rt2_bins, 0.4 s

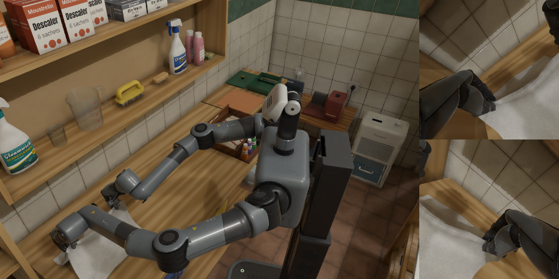R 679 120 959, 0 0 -100, 93 -36 0, 1, tips 16 35 125, 24 52 125, 6 52 125, -14 43 56. L 749 317 958, 0 0 -100, -94 35 0, 0, tips 16 -37 124, 24 -53 126, 6 -53 125, -13 -47 121. Base. Camera 102 841 1969, 18 -76 -62, -97 -23 0

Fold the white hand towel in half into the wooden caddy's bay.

0 119 118 190 128 127 132 255 128 128 128 128 128 128 128 128 128 128 128 128 115 118 190 129 129 132 255 128 128 128 128 128 128 128 128 128 128 128 128 128 128 128
